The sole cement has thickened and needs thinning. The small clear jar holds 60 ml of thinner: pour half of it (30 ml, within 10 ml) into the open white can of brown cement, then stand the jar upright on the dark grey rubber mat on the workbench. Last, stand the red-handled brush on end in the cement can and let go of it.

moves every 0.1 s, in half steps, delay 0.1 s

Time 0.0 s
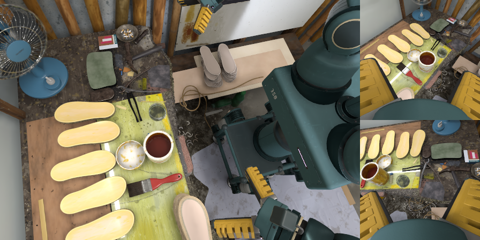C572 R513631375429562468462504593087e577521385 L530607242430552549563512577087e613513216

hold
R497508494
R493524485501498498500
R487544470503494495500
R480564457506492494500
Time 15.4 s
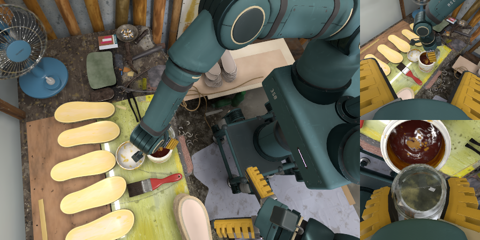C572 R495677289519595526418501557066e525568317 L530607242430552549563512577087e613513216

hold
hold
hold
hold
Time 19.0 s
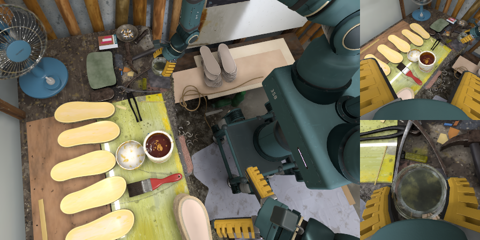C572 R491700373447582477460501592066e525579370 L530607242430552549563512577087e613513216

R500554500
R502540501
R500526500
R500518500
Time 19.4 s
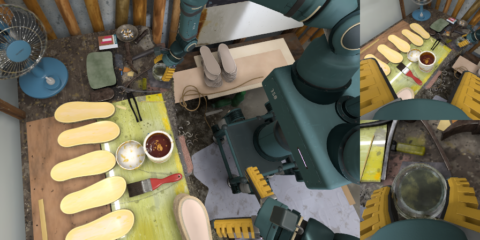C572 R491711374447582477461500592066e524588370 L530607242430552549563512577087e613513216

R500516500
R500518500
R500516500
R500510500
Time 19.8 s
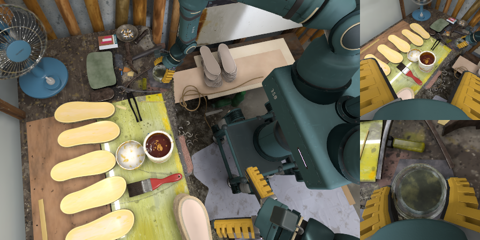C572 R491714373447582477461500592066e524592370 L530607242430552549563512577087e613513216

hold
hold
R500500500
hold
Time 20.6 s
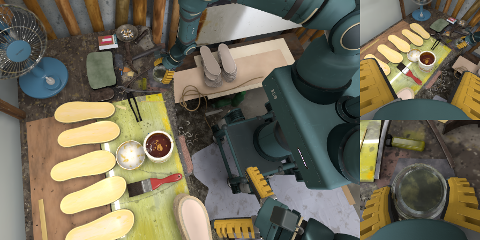C572 R491715373447582478461500592066e524592370 L530607242430552549563512577087e613513216

hold
hold
hold
hold
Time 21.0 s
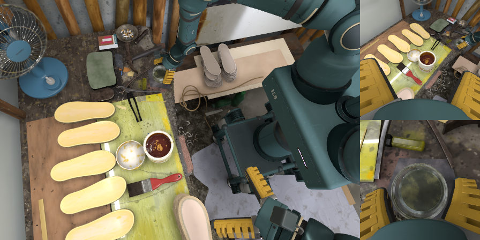C572 R491715373447582478461500592086e524592370 L530607242430552549563512577087e613513216

hold
R504488502
R510472503
R517450507
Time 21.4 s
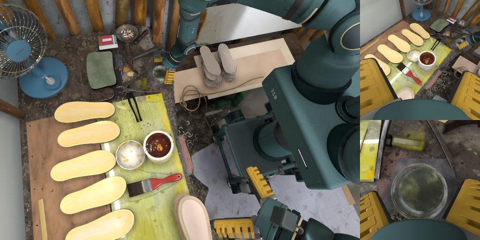C572 R492713374447582478461500592087e524589371 L530607242430552549563512577087e613513216

R525434509
R535424515
R545424518
R549424522
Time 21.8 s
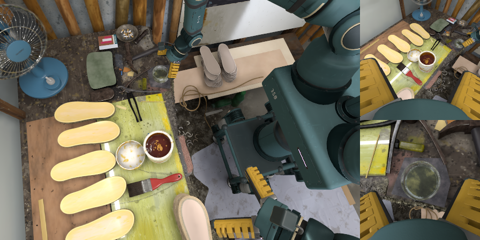C572 R498699376447582478461500592087e527574373 L530607242430552549563512577087e613513216

R549430522
R542444519
R530462512
R515480506
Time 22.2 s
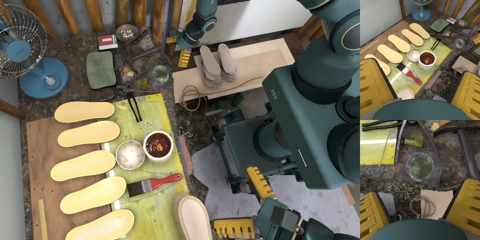C572 R507686380447582478461500592087e533562376 L530607242430552549563512577087e613513216

hold
R500500500
hold
hold
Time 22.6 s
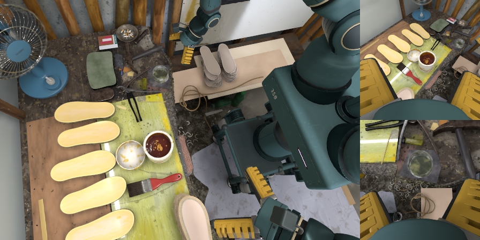C572 R508684381447582478461500592087e533561376 L530607242430552549563512577087e613513216

R500500500 L497504501502498496500
L495512502504496489497
L491522504506492481500
L487528507510490474495
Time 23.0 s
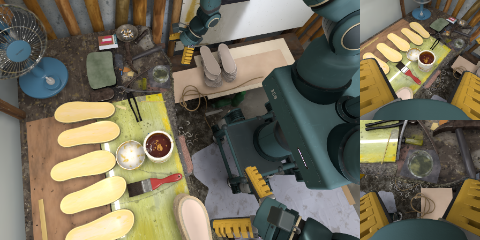C572 R508684381447582478461500592087e533561376 L529609242432555549562507578087e611513216

L485534507510486469500
L482540508509486466500
L479546509505484466496
L476554510498482467491
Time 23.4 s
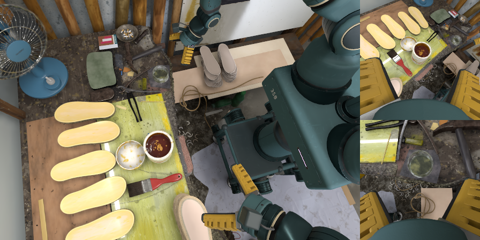C572 R508684381447582478461500592087e533561376 L526617244441566547554488584080e602516216

L471566511490484467500
L467574514481486472494
L464580517472492476500
L464582517467498482494
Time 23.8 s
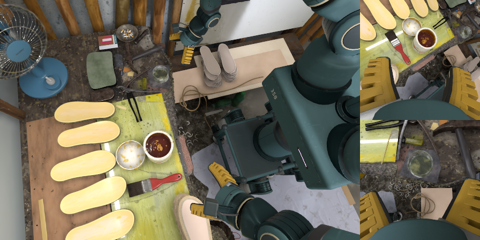C572 R508684381447582478461500592087e533561376 L520631246453582534541486590069e586522222

L462582516463500489500e419550531
L462584516462502491494e425564504
L460586515463502493500
L464584517464498494495
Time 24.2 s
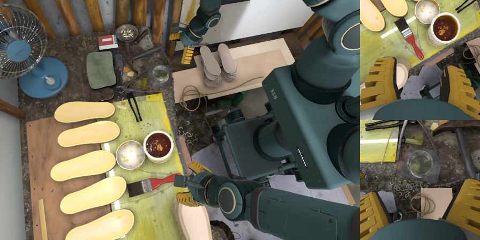C572 R508684381447582478461500592087e533561376 L512649250462592512541505591060e569534227

L465574515477486504500
L470562513494474511496
L476556507506466515500
L480552507512464516497
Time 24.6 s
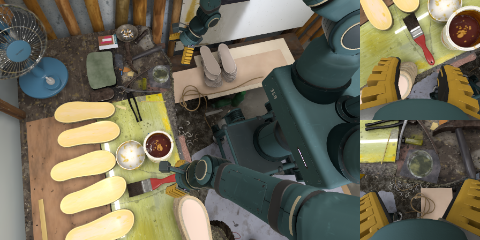C572 R508684381447582478461500592087e533561376 L505664253459591496529517594053e558549227

L485560507512464516500
L491570504512466516500
L495586502512466516500
R500500500 L496596500512464516500
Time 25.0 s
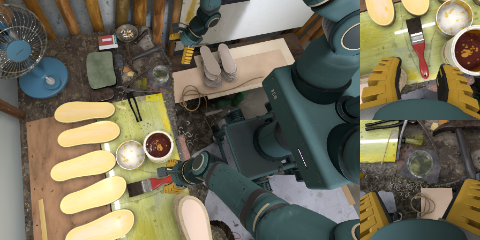C572 R508684381447582478461500592087e533561376 L502678254451587491503511599052e553568219

L498596499512468516500
L503592499510470515500
L503576499508476511500
L502554501505484507500
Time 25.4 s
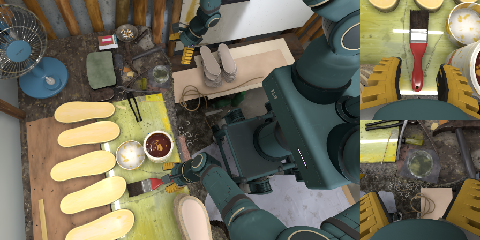C572 R508684381447582478461500592087e533561376 L501697254445582486479503598052e550591216

L501526498504492505500
hold
hold
hold
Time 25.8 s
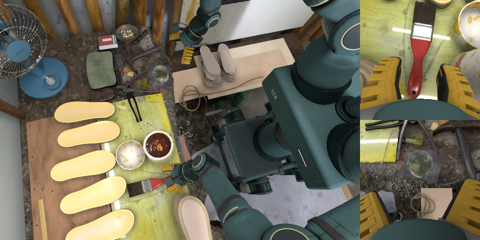C572 R508684381447582478461500592087e533561376 L501702254443581485474500596052e550595216

L496516500
L490532497
L487544495
L487548495499500497500
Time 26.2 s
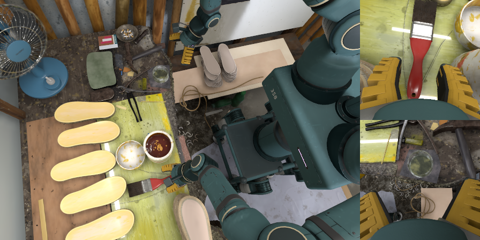C572 R508684381447582478461500592087e533561376 L500707253443581485474500597052e550600217

L489542496
L491532495500500500500
L493526496
L495520497
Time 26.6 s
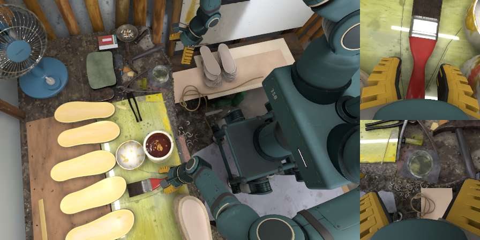C572 R508684381447582478461500592087e533561376 L498715252444582485474500597052e550606218

L497512501
hold
hold
L498500499500500500460
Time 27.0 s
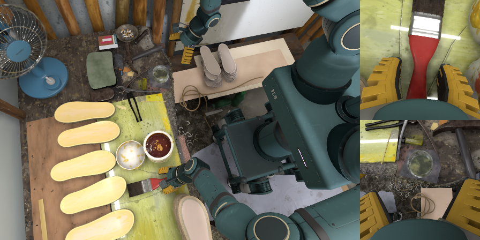C572 R508684381447582478461500592087e533561376 L497717252444582485474500597052e550608219

L500500500500500500460
L500500500500500500460
hold
L499500497498500499468
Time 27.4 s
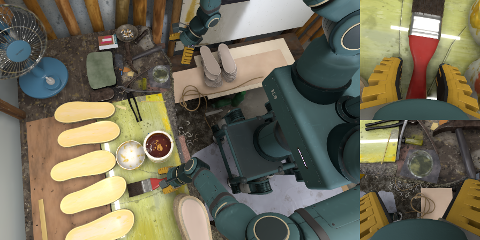C572 R508684381447582477461500592087e533561376 L497717253444582485474500597031e550608219

hold
L500502500500500500500
hold
hold
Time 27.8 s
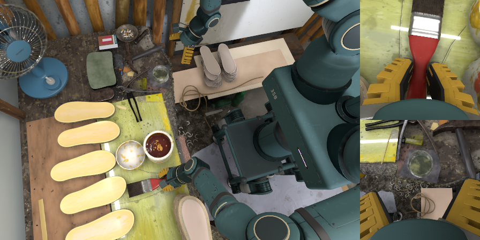C572 R508684381447582477461500592087e533561376 L497717252444581485474500597021e550608219

hold
hold
L498484499
L498462499
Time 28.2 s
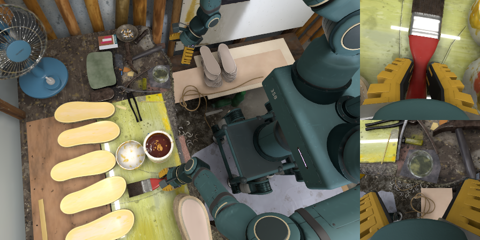C572 R508684381447582478461500592087e533561376 L497717252444582485474500597021e550607219

L497430501e496436491
L501410503500498500500e498416492
L500396504506492497500e504404489
L496392507514486492500
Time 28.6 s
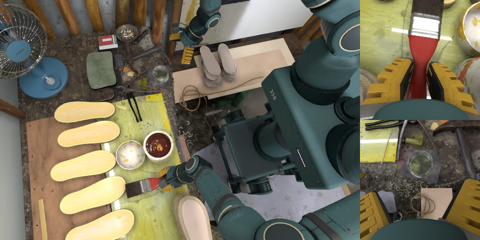C572 R508684381447582477461500592087e533560376 L497701253444582484473500596021e550591216

L498398512520480488500
L497406514524476486500
L499416515527474485500
L498424517527474485500
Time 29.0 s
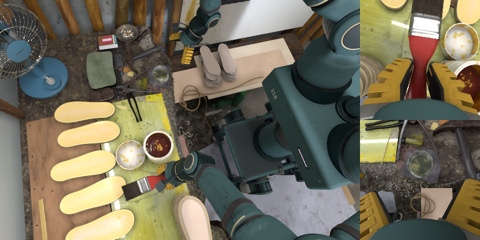C572 R508684381447582477461500592087e533561377 L497681255454588489458489590021e553574214

L496430516527474485500
L495436518525474484500
L496442520526474487500
L495450522526476487500
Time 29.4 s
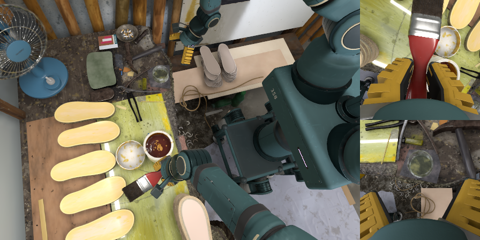C572 R508684381447582477461500592087e533561376 L496666259465594499440479577021e557564212

L495458522527476485500
L495462527525474484500
L495468529524474486500
L493472530524474486500
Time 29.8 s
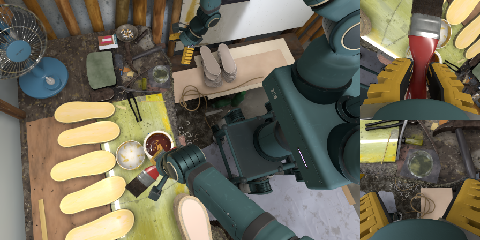C572 R508684381447582478461500592087e533561376 L495657264474596510425473560021e559564210

L494478531527474485500
L492480535527474485500
L492484535526476487500
L492486536526476487500
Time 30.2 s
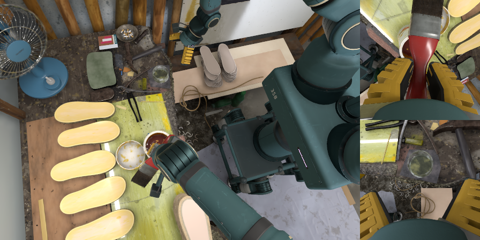C572 R508684381447582478461500592087e533561376 L493653271481595524412472540021e558567209

L492488535526474487500
L493488537526474487500
L493490537526474487500
L492490536527474485500
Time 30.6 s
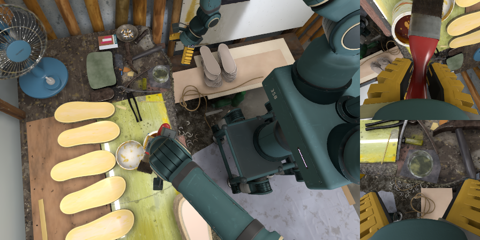C572 R508684381447582478461500592087e533561376 L492650278484591538405476518021e557572208

L492490535525474484500
L493490533524474486500
L493492533526474487500
L493494530526476487500
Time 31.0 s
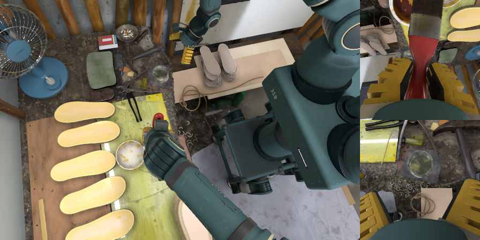C572 R508684381447582478461500592087e533561376 L490648286486585551401486495021e556576208

L495500522523478487500
L499506515520478488500
L501506507516482491500
L500506500512490495500
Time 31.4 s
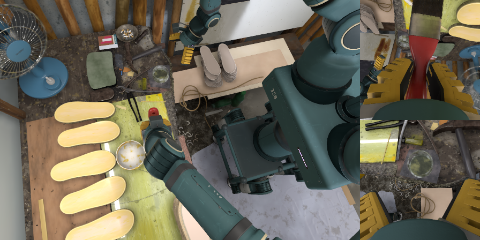C572 R508684381447582478461500592087e533561376 L489649290483577562403497478021e556581207

L500504500506496497500
hold
hold
hold
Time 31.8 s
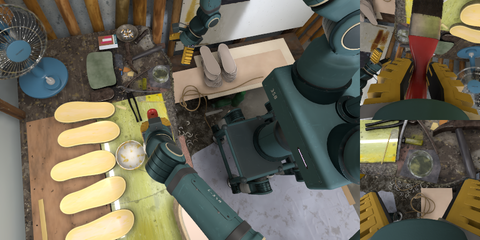C572 R508684381447582478461500592087e533561376 L489649290483575564403500475021e556582206

L499516497502500501500
L500534496504500502500
L501552494505500503500
L501560494505498503500
